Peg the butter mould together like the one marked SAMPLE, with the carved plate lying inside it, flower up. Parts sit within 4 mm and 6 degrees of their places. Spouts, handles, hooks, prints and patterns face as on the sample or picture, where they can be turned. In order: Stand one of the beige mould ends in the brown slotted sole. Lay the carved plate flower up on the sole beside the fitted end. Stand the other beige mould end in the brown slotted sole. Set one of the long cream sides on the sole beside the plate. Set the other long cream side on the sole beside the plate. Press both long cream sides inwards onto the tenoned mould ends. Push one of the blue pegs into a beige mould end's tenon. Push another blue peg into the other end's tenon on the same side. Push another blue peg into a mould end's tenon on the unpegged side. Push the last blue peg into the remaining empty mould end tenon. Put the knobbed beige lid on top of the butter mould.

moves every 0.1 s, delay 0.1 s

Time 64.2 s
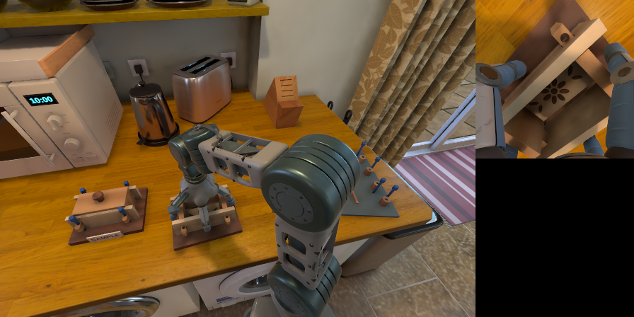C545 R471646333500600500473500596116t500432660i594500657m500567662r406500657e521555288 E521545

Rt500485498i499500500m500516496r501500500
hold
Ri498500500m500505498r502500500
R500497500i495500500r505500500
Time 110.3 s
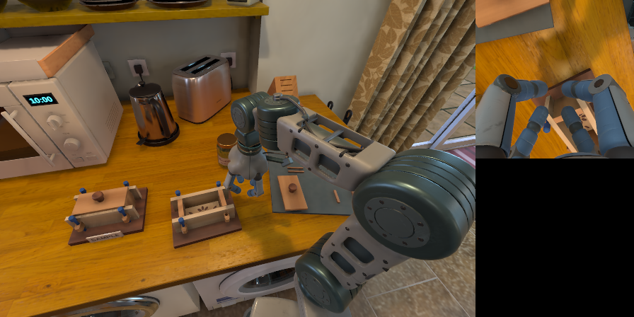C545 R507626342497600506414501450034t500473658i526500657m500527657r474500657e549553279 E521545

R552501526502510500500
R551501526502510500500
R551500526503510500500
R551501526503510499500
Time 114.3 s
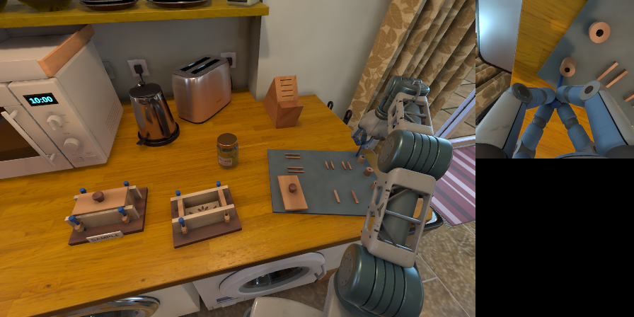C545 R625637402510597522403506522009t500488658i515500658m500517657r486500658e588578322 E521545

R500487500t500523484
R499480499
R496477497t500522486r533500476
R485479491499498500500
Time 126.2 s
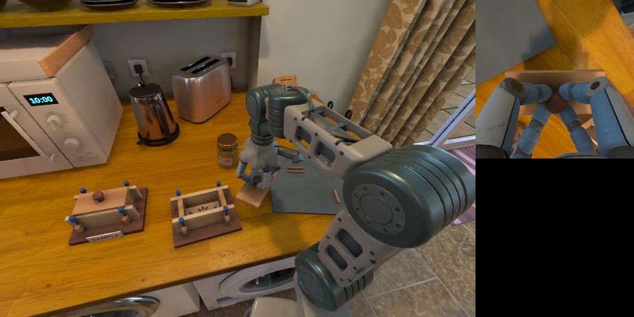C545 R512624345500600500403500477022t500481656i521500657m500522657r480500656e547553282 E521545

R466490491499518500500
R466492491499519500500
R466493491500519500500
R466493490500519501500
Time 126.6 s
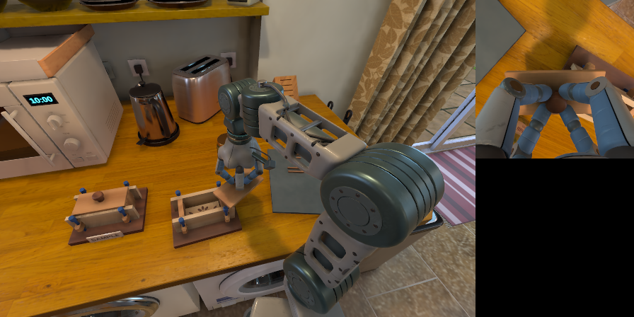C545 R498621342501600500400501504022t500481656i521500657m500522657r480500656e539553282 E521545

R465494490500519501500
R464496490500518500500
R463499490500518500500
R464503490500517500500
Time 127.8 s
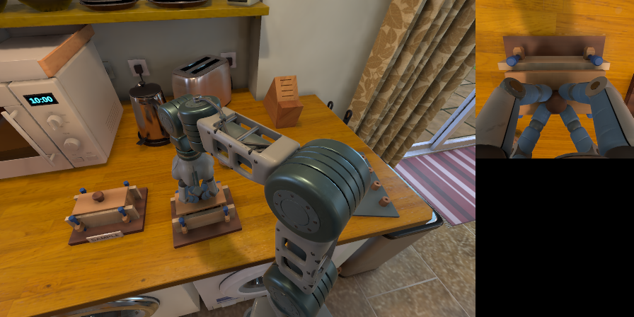C545 R470626334500600500412500548022t500481656i521500657m500522657r480500656e522554284 E521545

hold
R501503501
R502506502
R502509501
R501509500
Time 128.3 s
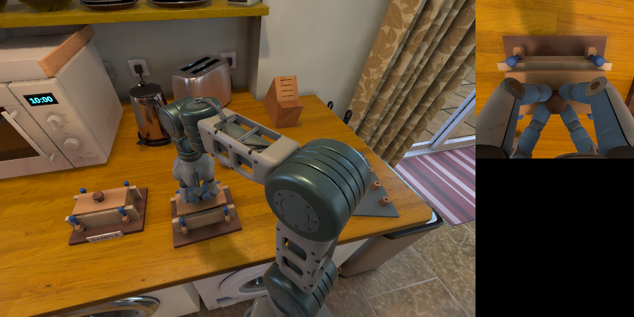C545 R471627334500600500412500548022t500481656i521500657m500522657r480500656e522554284 E521545

R501509500
R500507500
R500505500
R500505500
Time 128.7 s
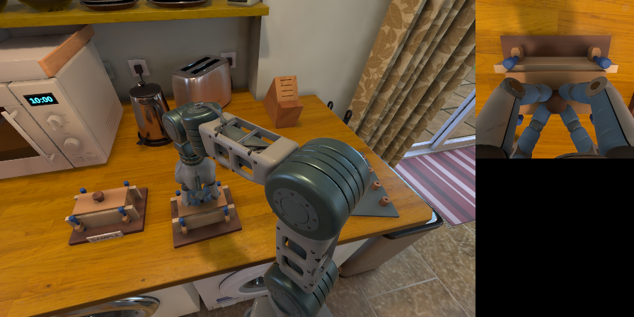C545 R471630335500600500412500548022t500481656i521500657m500522657r480500656e522554285 E521545

R500506500i466501477m499465476r531501480
Ri466501477m499465476r531501480
Ri466501478m499465477r531501480
Ri466501477m499465477r531501480
Ri466501477m499465477r531501480
R500504500t500512494i482501490m499481490r517501491
R500501500t500499500i500500501m500500499r501500500
R500500500t500498500i502500500m500502500r498500500
R500500500t500496500i504500500m500504500r496500500
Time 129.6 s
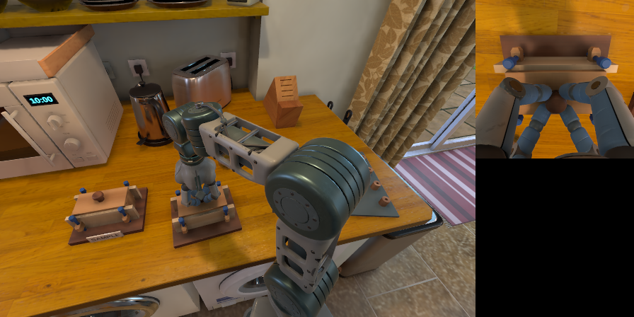C545 R471630335500600500412500548023t500481657i522500657m500523657r480500656e522554285 E521545

Rt500489500i510500499m500510500r489500500
Rt500481500i517500500m500517500r482500500
R500497500t500486501i513500501m500511501r487500501
R500491499i507500501
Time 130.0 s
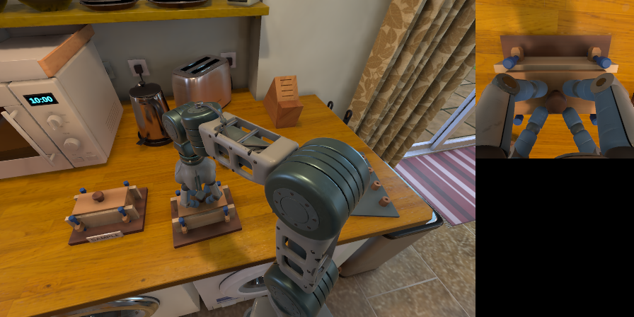C545 R471630335500600500412500548044t500470657i531500657m500532657r470500657e522554285 E521545

R500480499i501500500
R501468499
R503462498
R505463495
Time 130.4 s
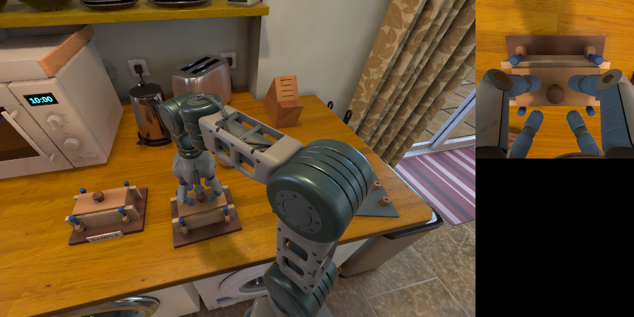C545 R471622334500600500412500548057t500462658i538500657m500538658r463500657e523554284 E521545

R508469491
R510478487
R512487485e509499486
R511494486
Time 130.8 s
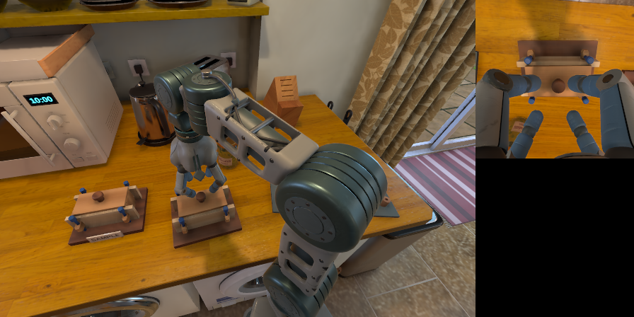C545 R475609330500600500412500548057t500462658i537500657m500538658r463500657e527553279 E521545

R507498490
R504500496
hold
hold
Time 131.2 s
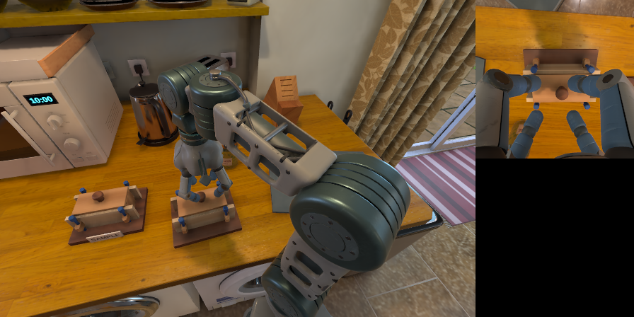C545 R477608327500600500412500548057t500462658i537500657m500538658r463500657e528553277 E521545

R500500500500499500500
R500500500
hold
hold
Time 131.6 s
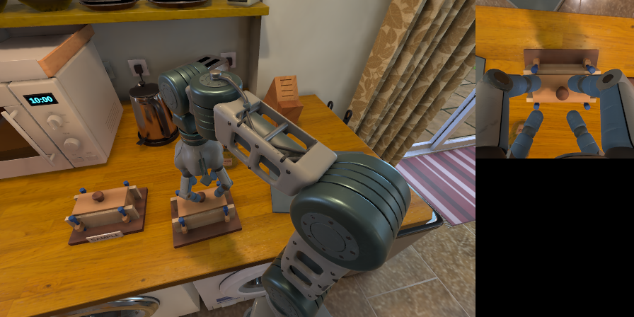C545 R477608327500600500412500547057t500462658i537500657m500538658r463500657e529553277 E521545

hold
hold
hold
hold
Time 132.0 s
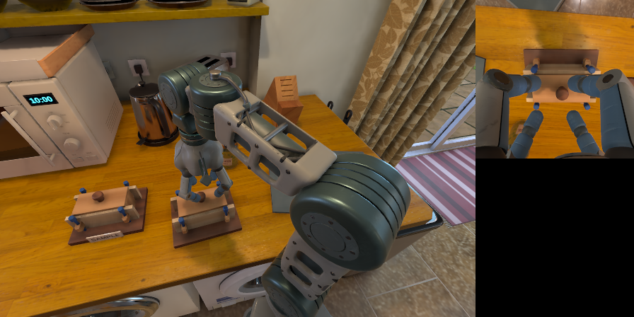C545 R477608327500600500412500547057t500462658i537500657m500538658r463500657e529553277 E521545

hold
hold
hold
hold
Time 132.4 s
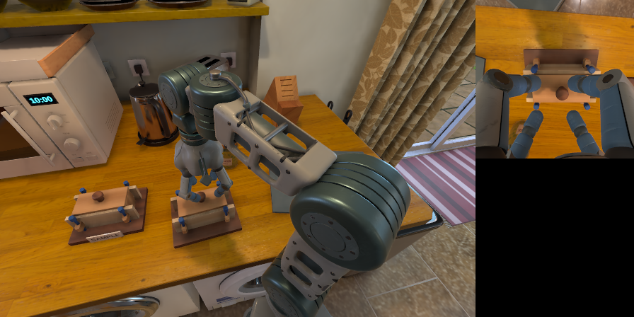C545 R477608327500600500412500547057t500462658i537500657m500538658r463500657e529553277 E521545

done
